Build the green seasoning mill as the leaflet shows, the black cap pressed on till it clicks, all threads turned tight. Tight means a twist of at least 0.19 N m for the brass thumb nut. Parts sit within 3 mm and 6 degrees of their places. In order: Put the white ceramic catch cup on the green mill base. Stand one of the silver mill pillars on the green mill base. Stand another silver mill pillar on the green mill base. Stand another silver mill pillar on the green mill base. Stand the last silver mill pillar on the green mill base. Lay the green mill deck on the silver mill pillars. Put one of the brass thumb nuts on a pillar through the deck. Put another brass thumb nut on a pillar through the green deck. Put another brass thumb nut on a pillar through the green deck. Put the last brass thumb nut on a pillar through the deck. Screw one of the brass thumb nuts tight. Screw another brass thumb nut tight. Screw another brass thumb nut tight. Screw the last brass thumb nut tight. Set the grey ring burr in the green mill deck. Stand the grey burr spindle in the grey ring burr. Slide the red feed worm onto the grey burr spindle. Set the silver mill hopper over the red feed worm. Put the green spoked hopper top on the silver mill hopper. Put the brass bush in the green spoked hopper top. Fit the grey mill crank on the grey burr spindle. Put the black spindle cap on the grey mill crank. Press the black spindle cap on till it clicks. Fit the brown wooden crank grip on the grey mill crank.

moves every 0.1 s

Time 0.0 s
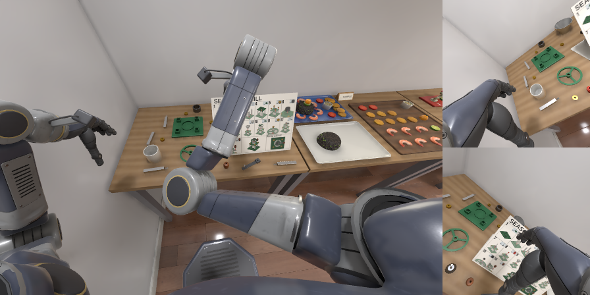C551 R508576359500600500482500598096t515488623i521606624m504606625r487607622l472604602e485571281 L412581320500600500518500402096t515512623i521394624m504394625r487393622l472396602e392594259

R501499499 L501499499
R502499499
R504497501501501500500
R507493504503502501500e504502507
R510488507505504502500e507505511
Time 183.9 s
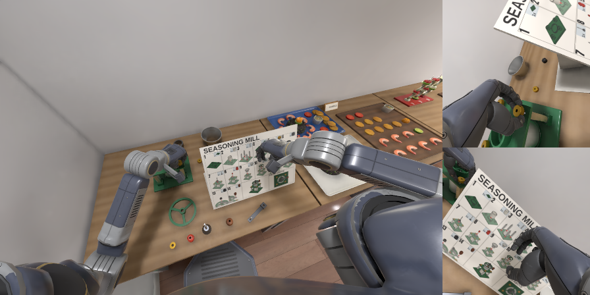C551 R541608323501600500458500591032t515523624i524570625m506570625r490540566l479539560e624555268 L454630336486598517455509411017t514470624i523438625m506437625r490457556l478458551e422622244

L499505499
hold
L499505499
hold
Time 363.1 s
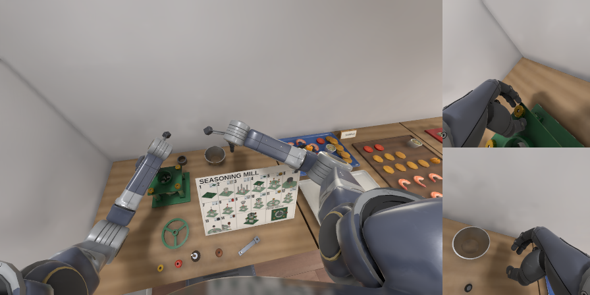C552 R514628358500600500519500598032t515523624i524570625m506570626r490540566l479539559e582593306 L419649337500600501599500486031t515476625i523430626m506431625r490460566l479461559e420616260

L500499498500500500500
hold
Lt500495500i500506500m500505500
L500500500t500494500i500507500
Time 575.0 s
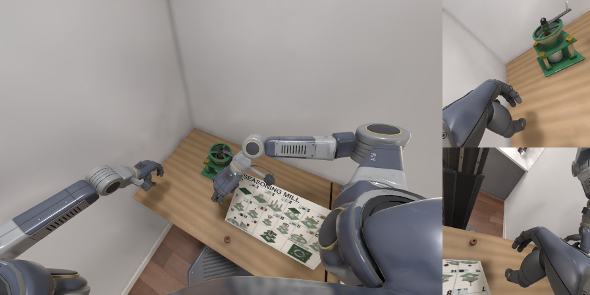C551 R506636300499600501424500435043t515518625i524576625m506576625r490540566l479539559e598566310 L430642322501600500474501404030t515476624i524431626m506430625r490460566l479461559e377576234

R503535468499480499500e483519508
R503541471500480499500e481523507
R502543473500480500500e479524506
R502544473500480500500e477524506
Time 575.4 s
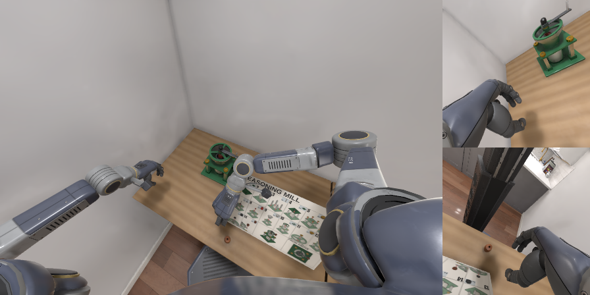C551 R507653287500600500448500415043t515518625i524576625m506576625r490540566l479539559e590575312 L430642322501600500474501404030t515476624i524431626m506430625r490460566l479461559e377576234

R503544472501480500500e475525504
R503543473501481500500e474525502
R502539476500483500500e475522501
R502533479500485500500e477519500
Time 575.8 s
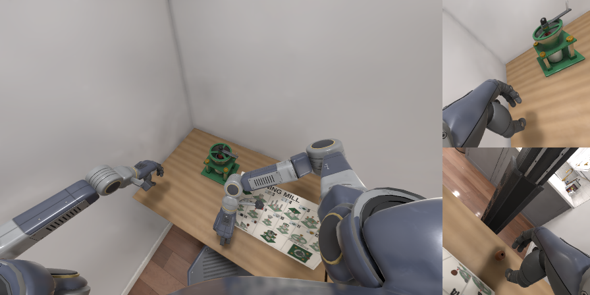C551 R508672276500600500474500403043t515518625i524576625m506576625r490540566l479539559e579586314 L430642322501600500474501404030t515476624i524431626m506430625r490460566l479461559e377576234

R502523485500489500500e483514499
R502514490500493500500e490508499
R502506495
hold
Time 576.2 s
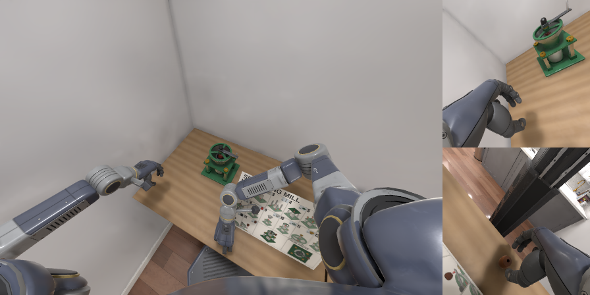C551 R509679272500600500486500401043t515518625i524576625m506576625r490540566l479539559e573590313 L430642322501600500474501404030t515476624i524431626m506430625r490460566l479461559e377576234

hold
R500502499
R500506499
R500511499
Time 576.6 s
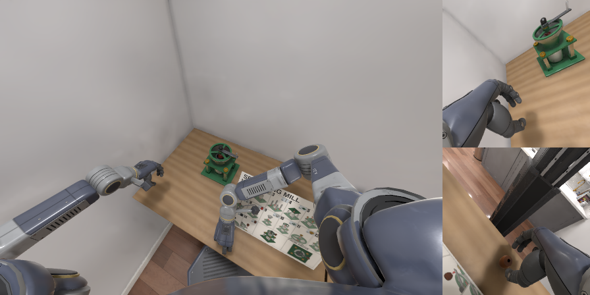C551 R509681272500600500486500401043t515518625i524576625m506576625r490540566l479539559e573591313 L430642322501600500474501404030t515476624i524431626m506430625r490460566l479461559e377576234

R500515499
R500516499
R501515499
R501510499
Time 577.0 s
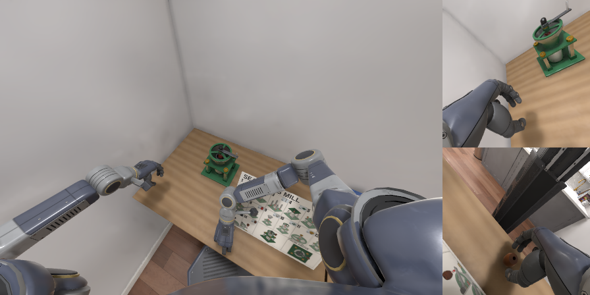C551 R509687271500600500486500401043t515518625i524576625m506576625r490540566l479539559e572595310 L430642322501600500474501404030t515476624i524431626m506430625r490460566l479461559e377576234

R501505499
R500502499
hold
hold
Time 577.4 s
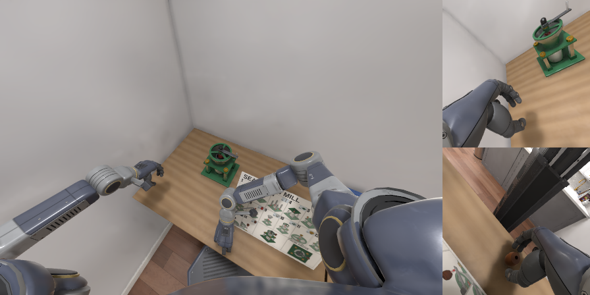C551 R508689271500600500485500401043t515518625i524576625m506576625r490540566l479539559e571596310 L430642322501600500474501404030t515476624i524431626m506430625r490460566l479461559e377576234

hold
hold
hold
R502500499
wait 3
Rt500506500i500495500m500496500
hold
